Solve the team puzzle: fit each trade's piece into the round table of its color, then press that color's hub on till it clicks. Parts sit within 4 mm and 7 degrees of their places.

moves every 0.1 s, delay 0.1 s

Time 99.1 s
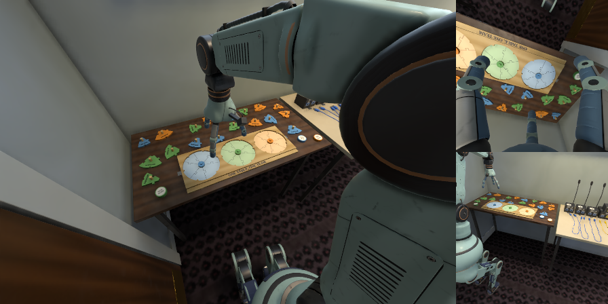C549 R493590345500600500403500478142t500418647i571541647m429541647e537512272 E487550

hold
B503501501
B511503504
B523506509
B535509513
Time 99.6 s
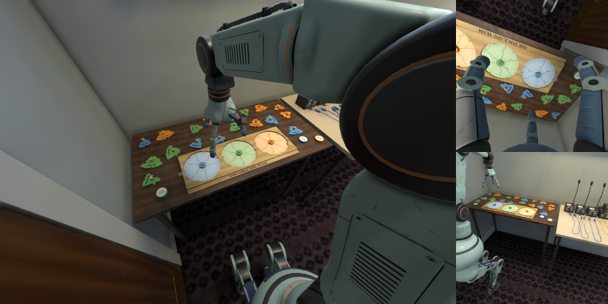C549 R493589345500600500403500478142t500418647i571541647m429541647e537512271 E487550

B544512516
B552515520
B557516522
B560517523
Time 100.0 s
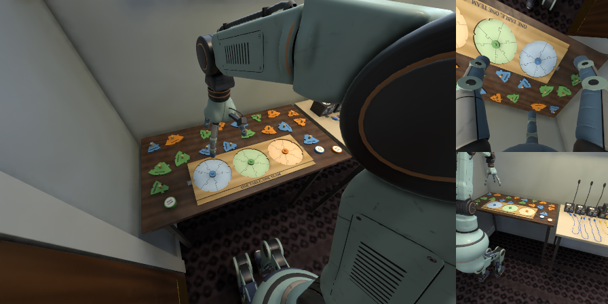C549 R493590345500600500403500478142t500418647i571541647m429541647e539512269 E487550

B564518524
B563518524
B560517523
B555516522
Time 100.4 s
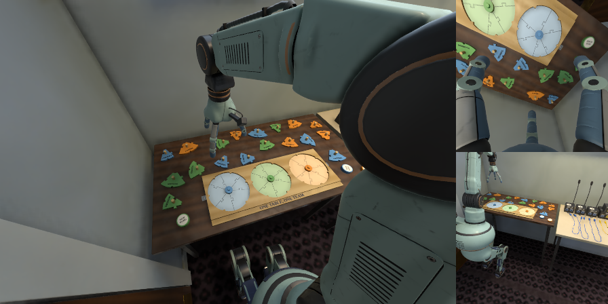C549 R493590345501600500403501478142t500418647i571541647m429541647e537512271 E487550

B548514519
B540511515
B531508512
B519505508
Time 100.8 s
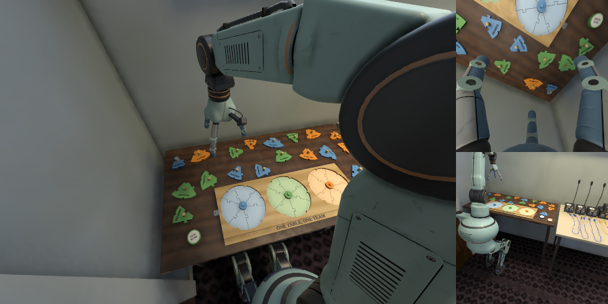C549 R493590345501600500403501478142t500418647i571541647m429541647e538512270 E487550

B508502503
hold
hold
hold
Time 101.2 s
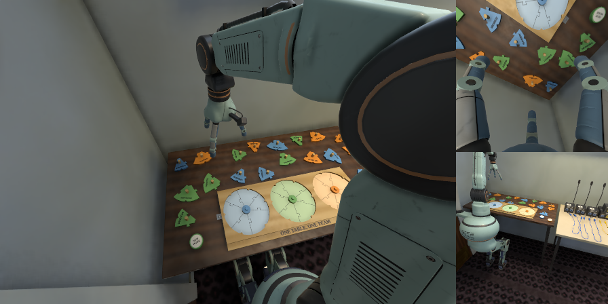C549 R493590345500600500403500478142t500418647i571541647m429541647e537512272 E487550

hold
hold
hold
hold
R500505500e500504500
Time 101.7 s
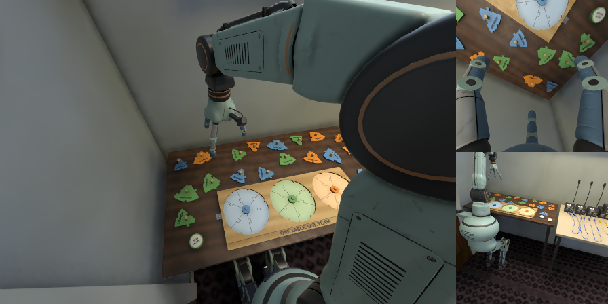C549 R493590345500600500403500478142t500418647i571541647m429541647e537512272 E487550

R500513500e500512501
R500521500e500519501
R500524500e500522502
R500524500e501522502
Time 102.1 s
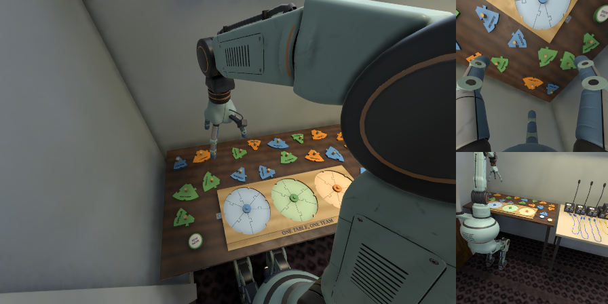C549 R494591344501600500403500478142t500418647i571541647m429541647e537512271 E487550

R500518500e501521500
R500510500e501515500
hold
hold
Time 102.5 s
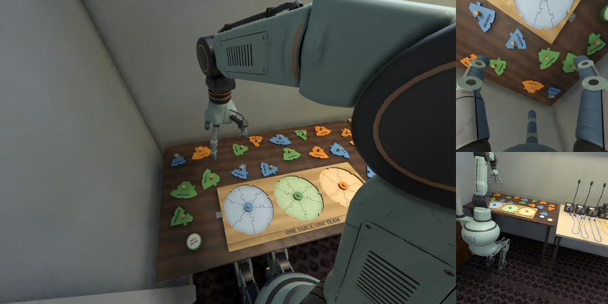C549 R494589342500600500403500478142t500418647i571541647m429541647e538511270 E487550

R500500500
hold
hold
R497505503500501500500t500512500i490494500m510494500
R493511508500502500500
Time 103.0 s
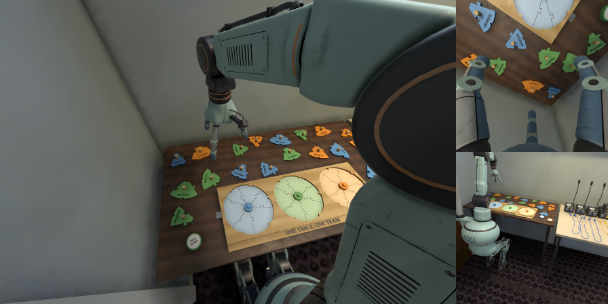C549 R494590342500600500402500478142t500419647i570541647m430541647e538512270 E487550

R486520515500503500500t500511499i491495499m509495499
R480528522500504500500t500507499i491495499m509495499
R477533526500505500500t500506500i490495500m510495500
R476535527500505500500t500505500i490494500m510494500
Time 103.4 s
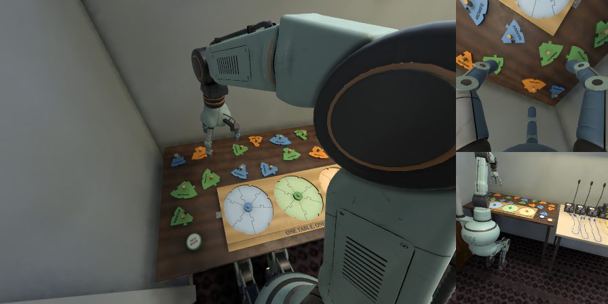C549 R488597348501600500402501482119t500432646i558534647m442534647e533516277 E487550

R475537527501506501500t500506500i489494500m511494500
R474536527501506501500t500507500i490494500m510494500
R474535527501506501500t500508500i490494500m510494500
R476535526501505500500t500508500i490494500m510494500
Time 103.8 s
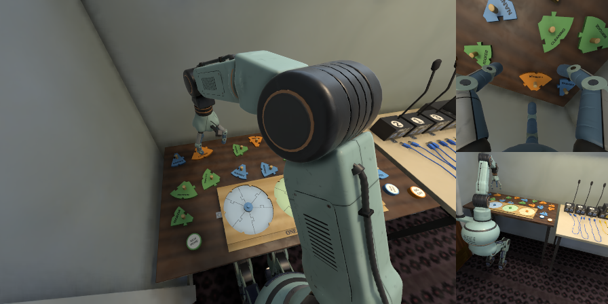C549 R477613360500600499400500491094t500440646i546526647m454526647e523527291 E487550

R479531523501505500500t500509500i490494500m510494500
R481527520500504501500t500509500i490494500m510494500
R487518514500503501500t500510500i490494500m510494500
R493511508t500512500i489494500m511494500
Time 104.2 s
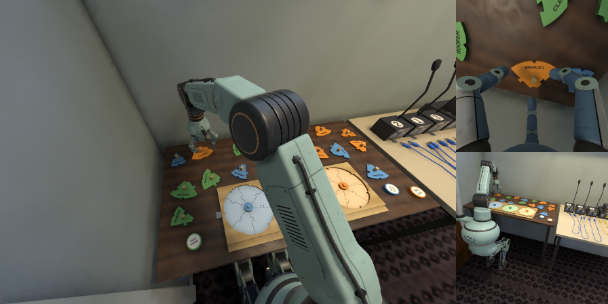C549 R468626370500600499400500498069t500451647i534520647m466520647e514542301 E487550

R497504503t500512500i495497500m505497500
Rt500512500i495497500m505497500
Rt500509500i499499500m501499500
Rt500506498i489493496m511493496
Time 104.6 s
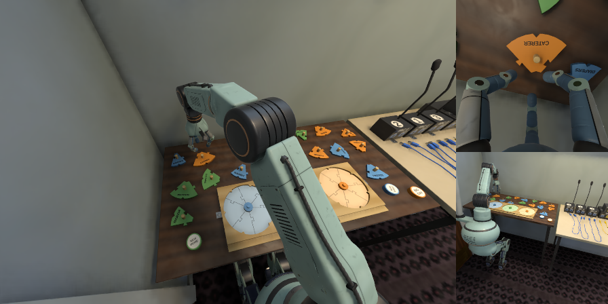C549 R466629372500600499400500499046t500465647i525515647m475515647e513545303 E487550

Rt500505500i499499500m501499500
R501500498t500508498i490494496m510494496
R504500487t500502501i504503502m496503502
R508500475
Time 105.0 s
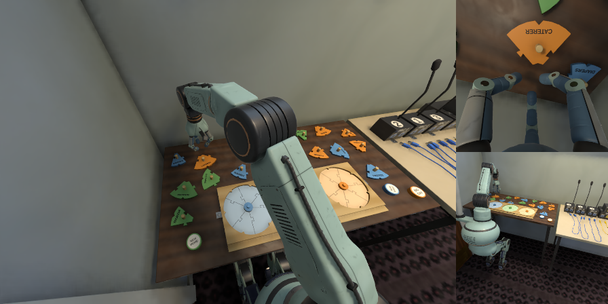C549 R466629371500600499400500499028t500475645i518510644m482510644e514543301 E487550

R510499470501499500500
R510499472
R506500482
R502500494
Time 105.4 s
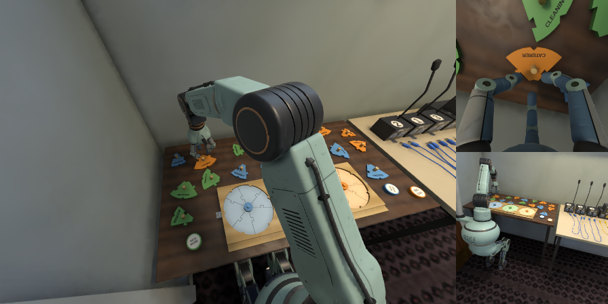C549 R470629361500600501400500498037t500474646i523513647m477513647e517534295 E487550

hold
R500500500
Rt500505500i495497500m505497500
R500503500
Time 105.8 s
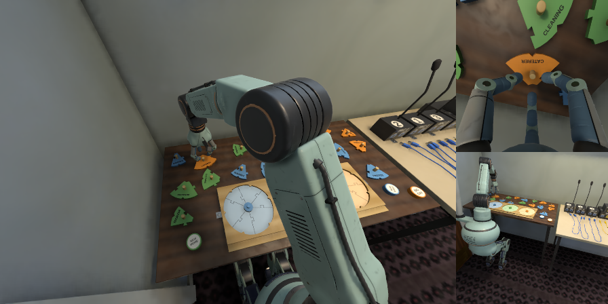C549 R470629359500600501400500498037t500474647i523514647m477514647e518533294 E487550

R500506500t500505500i495497500m505497500
R500510500t500505500i495497500m505497500
R500512499t500505500i495497500m505497500
R500513499t500505500i495497500m505497500
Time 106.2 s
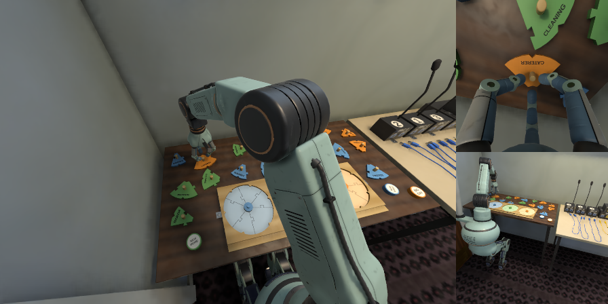C549 R470632359500600500400500498023t500481647i517510647m483510647e517534295 E487550

R500512500t500505500i495497499m505497499
R500509501t500505500i495497499m505497499
R500505500t500505500i495497500m505497500
R500503500t500505500
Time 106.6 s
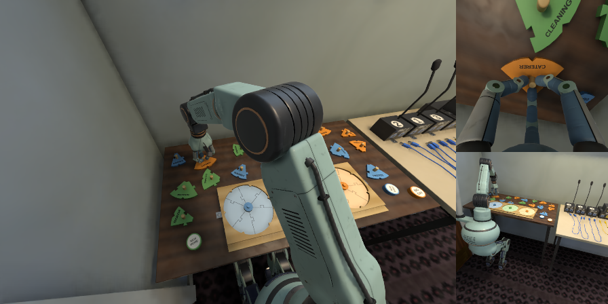C549 R470637359500600500400500498012t500486647i512507647m488507647e516535296 E487550

Rt500503498i496497497m504497497
Rt500509495i488493492m512493492
Rt500514491i481489486m519489486
Rt500515492i481489487m519489487
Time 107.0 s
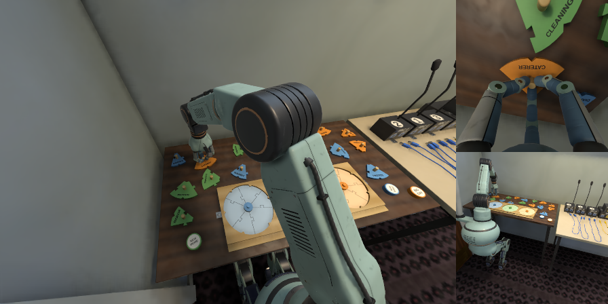C549 R470637359500600500400500498008t500488646i511506646m489506646e516536296 E487550

Rt500514492
R500499500
R500494500
R500487500
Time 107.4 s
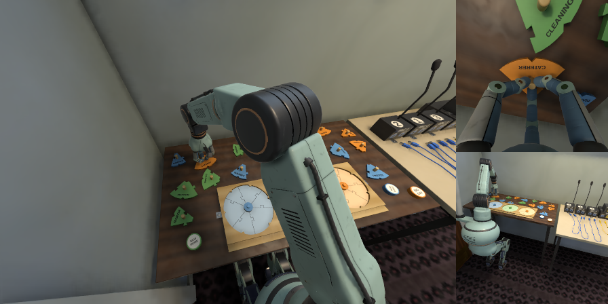C549 R471637359500600500400500498007t500489646i510506646m490506646e516536296 E487550

R500478500
R501472499
R507475498499503500500
R517483496499508500500
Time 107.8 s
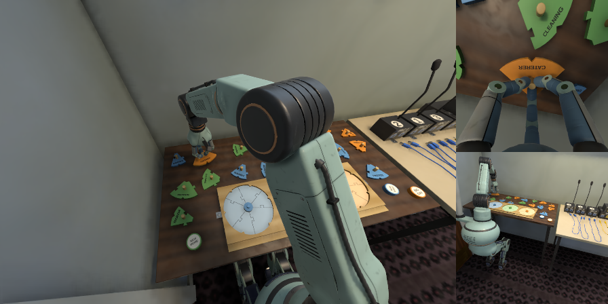C549 R471627359500600501400500499007t500489646i510506646m490506646e518532294 E487550

R534491492500516500500
R548497489500523500500
R558499487500527500500
R561500486499529499500
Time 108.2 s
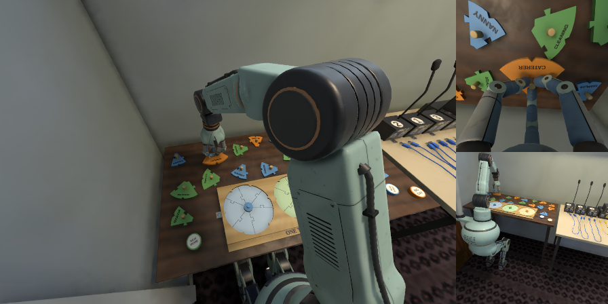C549 R491624354499600500405499531007t500489646i510506646m490506646e529522286 E487550

R561500485499529499500
R563500485500530499500
R562499485500529500500
R561500485499529500500
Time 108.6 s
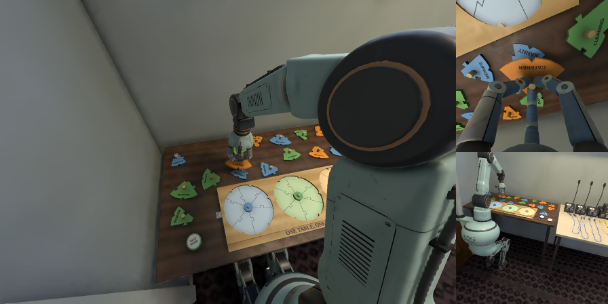C549 R514624348499600501424499565007t500489646i510506646m490506646e538516280 E487550

R563500485499529499500
R562500486499529499500
R562500486500529499500
R563500486500530499500
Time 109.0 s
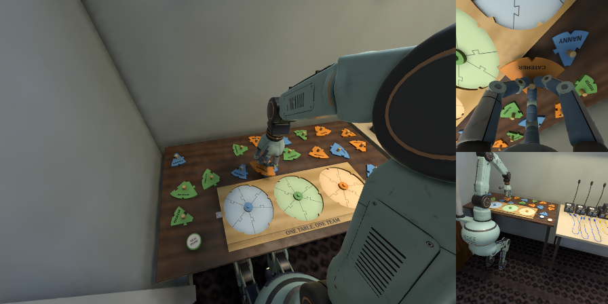C549 R541624342499600500459500591007t500489646i510506646m490506646e545512272 E487550

R562500485499530499500
R563499485499529499500
R562500486500528499500
R563500486500529499500
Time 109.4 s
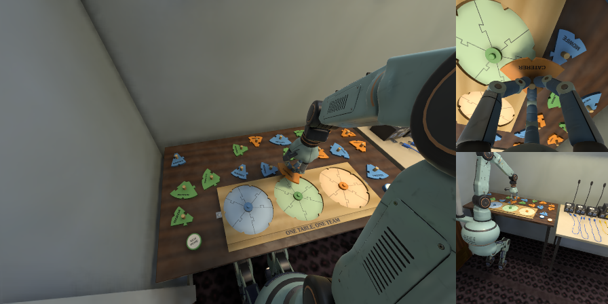C549 R568624335499600500502500600007t500489646i510506646m490506646e550510268 E487550

R562500486499529499500
R561500486499529499500
R555500488500526499500i481489487m519491487
R546501490500521499500
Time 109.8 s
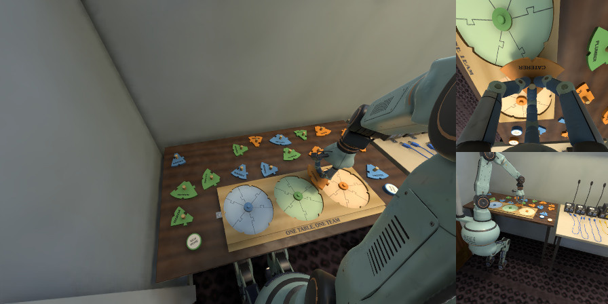C549 R594624329499600500544500590007t500489646i510506646m490506646e555511270 E487550

R533503493499515499500
R519507496499509499500
R508511499
R502515500500501499500
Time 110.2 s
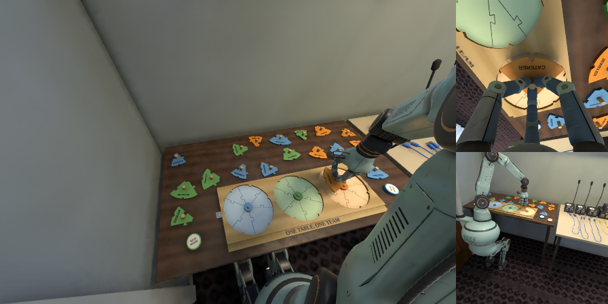C549 R606626326499600500561501579007t500489646i510506646m490506646e560512273 E487550

R500513500
R500508500
R500504500
hold
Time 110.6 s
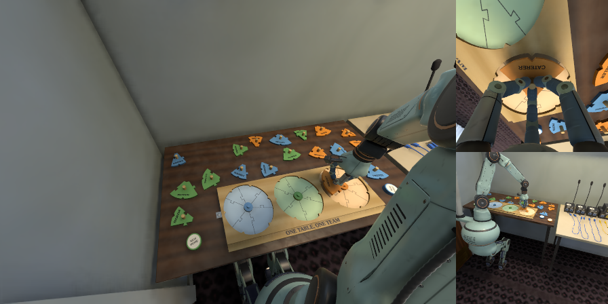C549 R607631326500600500561500579007t500489646i510506646m490506646e562514275 E487550

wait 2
R499500500
R498502500
R498502500500501501500
R498502500
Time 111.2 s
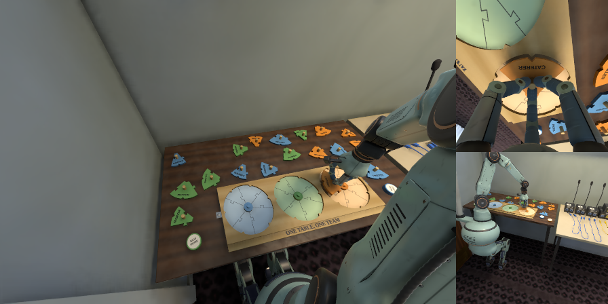C549 R606631326500600500561500579007t500489646i510506646m490506646e562514275 E487550

R499503500
R500504500
R500505500m518490488
R500505500
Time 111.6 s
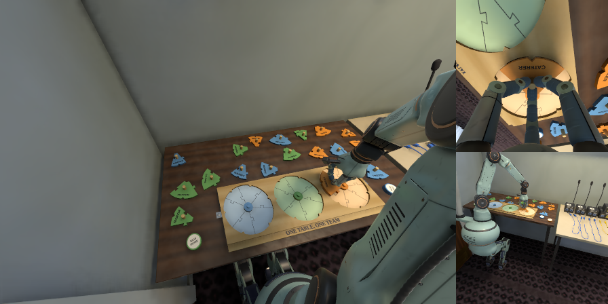C549 R606633326499600500562501579007t500489646i510506646m490506646e563514276 E487550

R500505500
R500506500
hold
R500502500
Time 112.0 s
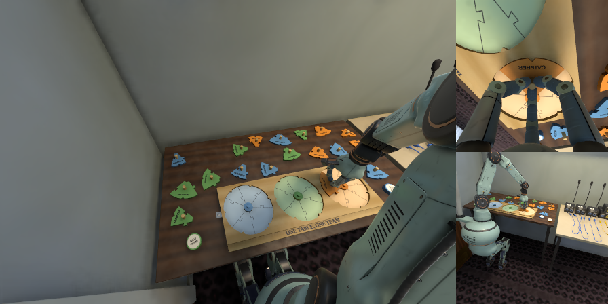C549 R606635326499600500562501579007t500489646i510506646m490506646e563515277 E487550

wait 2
Rt500510495i485492491m514492492
Rt500503498i495497497m505497497
Rt500499500i501500500m499501500
Rt500497500i502501500m498501500
Rt500498500
R500500500
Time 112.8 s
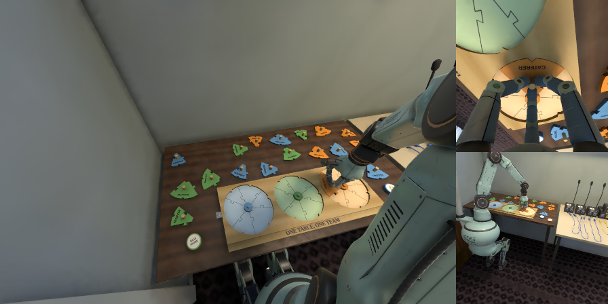C549 R606635326499600500562501579012t500486646i512507646m488507646e564515278 E487550

hold
hold
hold
R500496500t500489500i510506500m490506500
R500492500t500488500m489506500
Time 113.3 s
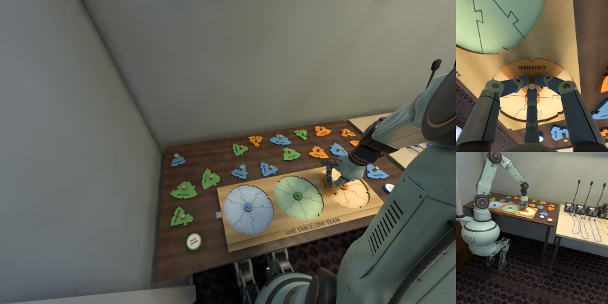C549 R606635326499600500562501579013t500485646i513507646m488507646e564515277 E487550

R500486500
R501482500t500496501i505503501m495503501
R506484502500501501500
R512490504500502501500
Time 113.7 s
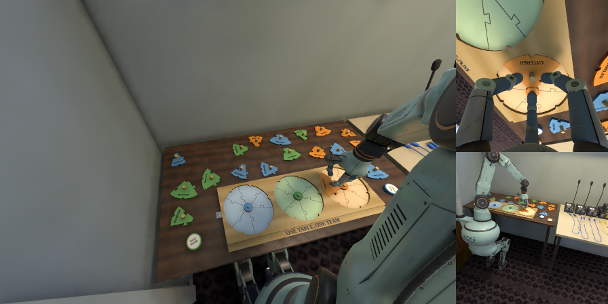C549 R607628327499600500562501578037t500474647i523513647m477513647e562513275 E487550

R523496508500504500500
R533500511500505499500
R540502513500506499500
R543503514500507500500
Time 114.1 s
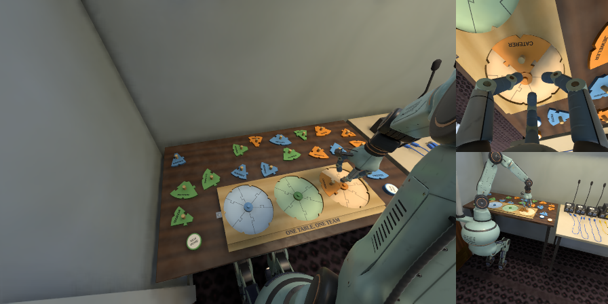C549 R617627330499600500567501575038t500473647i523514647m477514647e566515278 E487550

R544503514500507500500
R544503513500507499500
R544503514500507499500
R544503514500507499500
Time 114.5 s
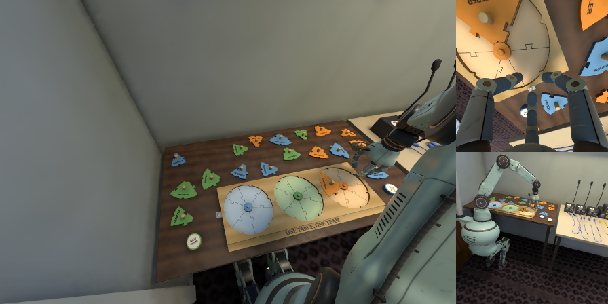C549 R636628336499600500574501567038t500473647i523514647m477514647e579523285 E487550

R542502514501507499500
R542502513501507499500
R538502512500506499500
R532502511500505499500
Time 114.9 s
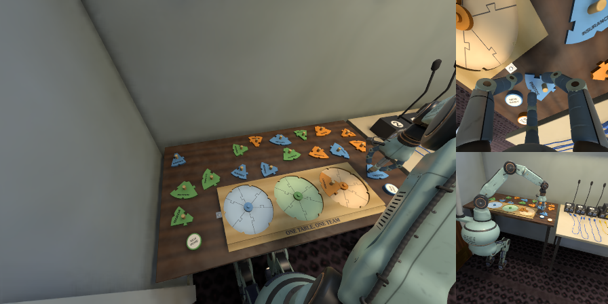C549 R657629343499600500581501558038t500474647i523514647m477514647e594536292 E487550

R521502507500504499500
R513501503
hold
R501500501
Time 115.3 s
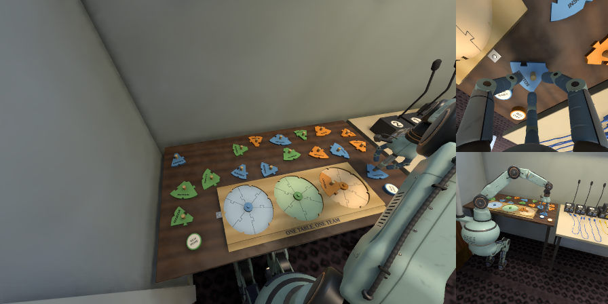C549 R663630345500600499583500555038t500474647i523514647m477514647e599541293 E487550

hold
R500500500
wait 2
R500502500t500506500i495497500m505497500
R501505500
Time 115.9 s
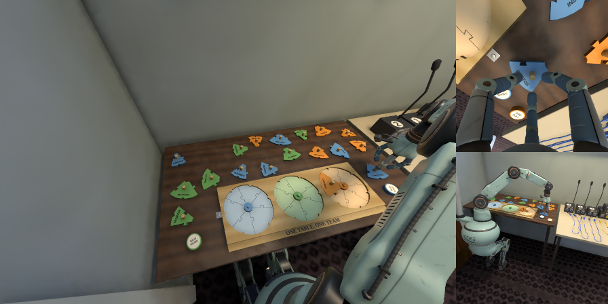C549 R663630345500600500583500555038t500474647i523514647m477514647e599541293 E487550

R501509500t500506500i495497500
R500512500t500506500i495497500m505497500
R500513500t500506500i495497500m505497500
R500511500t500506500i495497500m505497500
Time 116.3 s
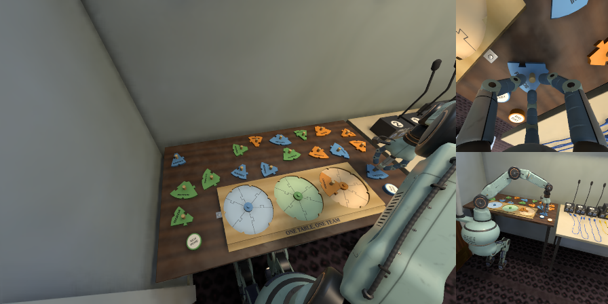C549 R663634345500600500583500555023t500482647i517510647m483510647e600543294 E487550

R500508500t500506500i495497500m505497500
R500505500t500506500i495497500m505497500
Rt500506500i494497500m505497500
R500501500t500502499i498499499m502499499
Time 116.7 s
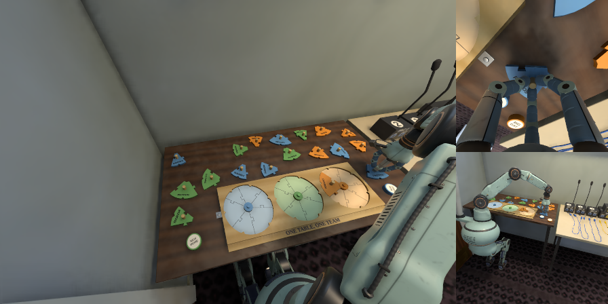C549 R663637345500600500583500555011t500488647i512507647m488507647e600543294 E487550

Rt500507496i491494494m509495494
Rt500513492i483490488m517490489
Rt500516490i479488485m521488485
Rm520488486
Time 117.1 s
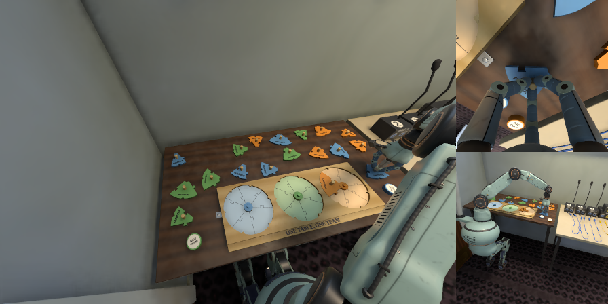C549 R663637345500600500583500555007t500490646i511506646m489506646e600543294 E487550

R500499500i480489487
R500494500t500514492m520489487
R500487500
R501478500
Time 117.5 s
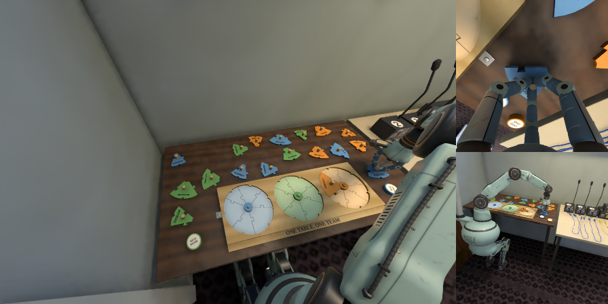C549 R663635345500600500583500555007t500491646i511506646m489506646e600542294 E487550

R500472500
R493476499500496500500
R484483497500491500500
R471491494500484500500
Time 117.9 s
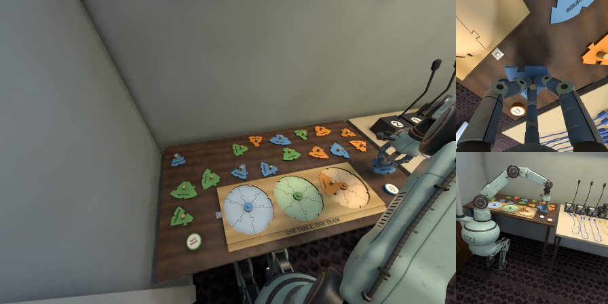C549 R661625344500600500581500559007t500491646i511506646m489506646e597539292 E487550

R459497492500476500500
R450500490500470500500
R447500489500469500500
R445499488499468501500
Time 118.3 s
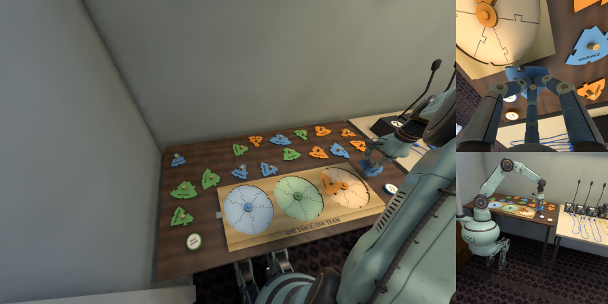C549 R643624341501600500554499584007t500491646i511506646m489506646e586528288 E487550

R445499488499468501500
R447500489500469500500
R447500489500469500500
R446499489499468501500
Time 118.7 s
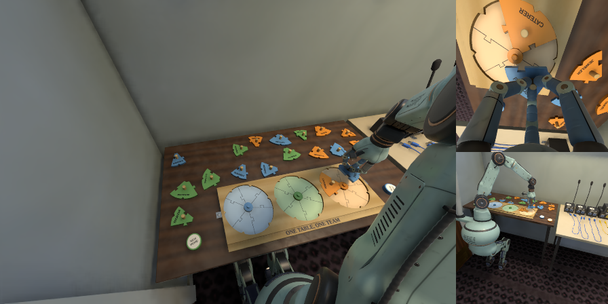C549 R619624335501600501509499600007t500491646i511506646m489506646e570518281 E487550

R446499489499468501500
R447500489499469501500
R446500489499469501500
R446500489500468501500
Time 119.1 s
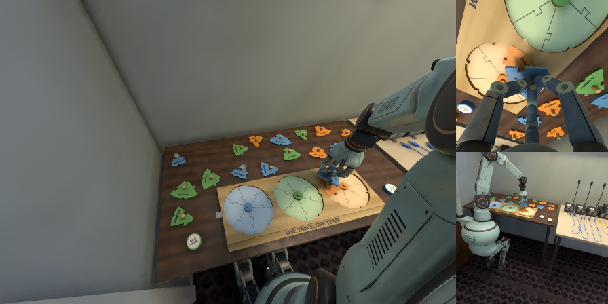C549 R596624330501600500461500592007t500491646i511506646m489506646e558512272 E487550

R446500489500468501500
R446499489500468500500i479490487
R445499489500469501500
R446500489500469501500
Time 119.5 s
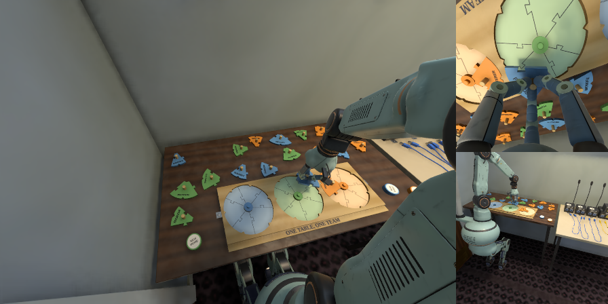C549 R572624325501600500423501564007t500491646i511506646m489506646e550508262 E487550

R446500489499468501500
R446500490499468501500
R446500490500469501500
R445500489500468501500
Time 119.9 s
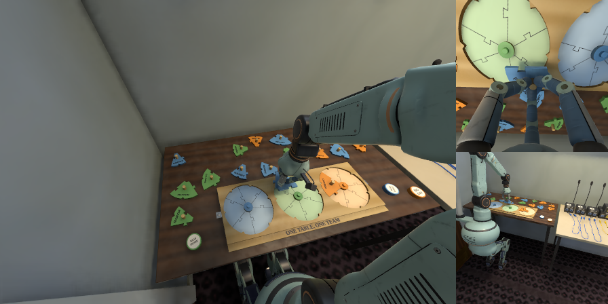C549 R549624321501600500402501521007t500491646i511506646m489506646e547506254 E487550

R447499489500469501500
R451499491500472501500
R459500493499477501500
R471504495499484501500
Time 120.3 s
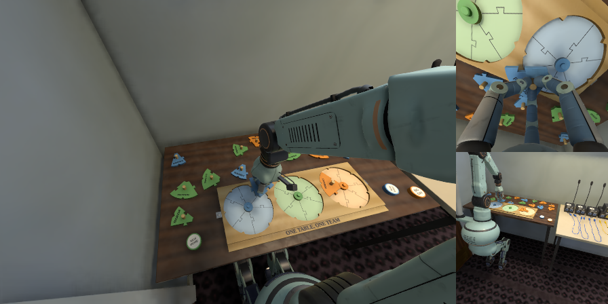C549 R527624316501600500403501477007t500491646i511506646m489506646e548506252 E487550

R484508497500491501500
R493513499
R498516500
R500514501
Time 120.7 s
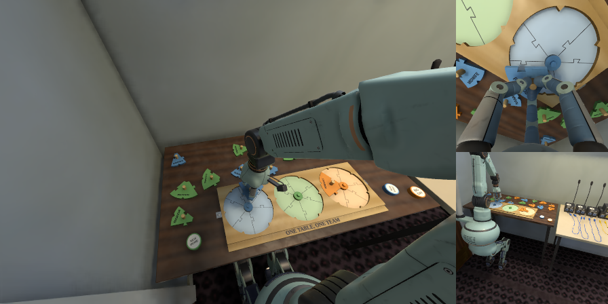C549 R521628315500600500406500465007t500491646i511506646m489506646e547507256 E487550

R500510500
hold
hold
hold
